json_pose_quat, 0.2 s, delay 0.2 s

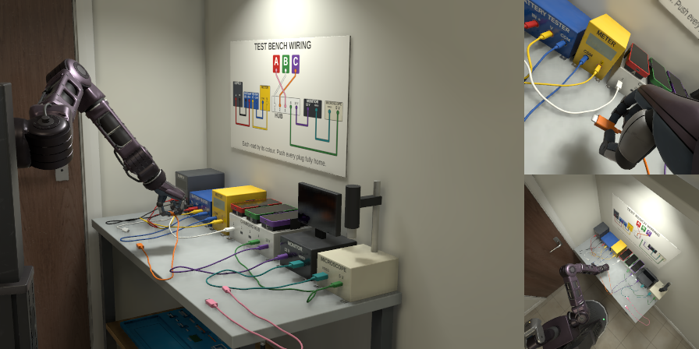R 391 -449 89, 10 1 -99, 15 -99 0, 1, tips 14 28 89, 16 47 91, 5 37 53, -8 34 48, -18 35 43. Base. Camera -1244 -286 523, 95 -24 -19, -25 -97 0
{"arm": {"position": [0.391, -0.449, 0.089], "rotation": [0.004, -0.996, -0.076, -0.052], "gripper": 0.001, "thumb": [0.014, 0.028, 0.089], "index": [0.016, 0.047, 0.091], "middle": [0.005, 0.037, 0.053], "ring": [-0.008, 0.034, 0.048], "little": [-0.018, 0.035, 0.043]}, "base": [0.000, 0.000, 0.000]}

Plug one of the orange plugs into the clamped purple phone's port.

{"arm": {"position": [0.359, -0.488, 0.125], "rotation": [-0.005, -0.995, 0.072, -0.072], "gripper": 0.000, "thumb": [0.017, 0.046, 0.080], "index": [0.019, 0.030, 0.079], "ring": [-0.009, 0.035, 0.047], "little": [-0.018, 0.034, 0.043]}}
